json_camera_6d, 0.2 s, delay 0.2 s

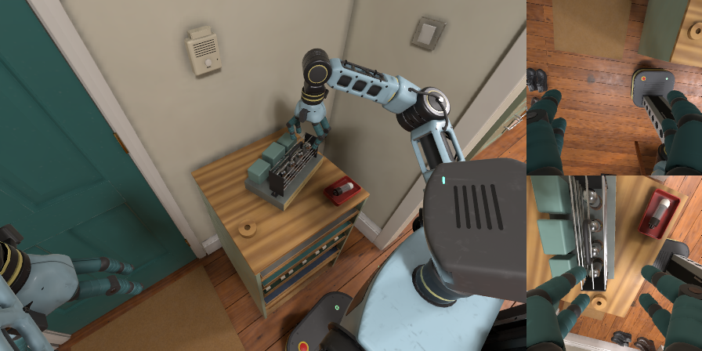R 136 -119 751, 4 64 76, 81 43 -40, 59, tips 18 -38 131, 19 37 131, -19 38 131, -19 -38 131. L -248 188 333, 5 64 77, 75 -53 40, 112, tips 19 66 131, 19 -66 131, -19 -66 131, -19 66 131. Base. Camera 1592, -4 -64 -77
{"right": {"position": [0.136, -0.119, 0.751], "rotation": [0.584, -0.634, 0.507, 0.811, 0.429, -0.399], "gripper": 0.059, "thumb": [0.018, -0.038, 0.131], "index": [0.019, 0.037, 0.131], "middle": [-0.019, 0.038, 0.131], "ring": [-0.019, -0.038, 0.131]}, "left": {"position": [-0.248, 0.188, 0.333], "rotation": [-0.662, -0.554, 0.505, 0.748, -0.530, 0.399], "gripper": 0.112, "thumb": [0.019, 0.066, 0.131], "index": [0.019, -0.066, 0.131], "middle": [-0.019, -0.066, 0.131], "ring": [-0.019, 0.066, 0.131]}, "base": [0.000, 0.000, 0.000]}

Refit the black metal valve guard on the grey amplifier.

{"done": true}
